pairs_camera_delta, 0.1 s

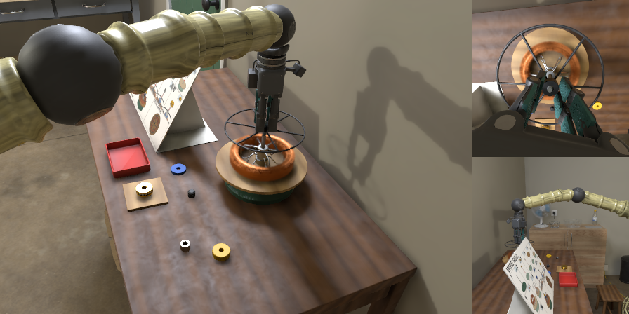R 72 -88 966, -3 80 60, 3 60 -80, 27. Camera 697, 4 -80 -60

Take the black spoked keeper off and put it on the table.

position x=+4 y=-31 z=-34 rotation rx=-0.1 ry=+0.3 rz=+0.3 grip=-9
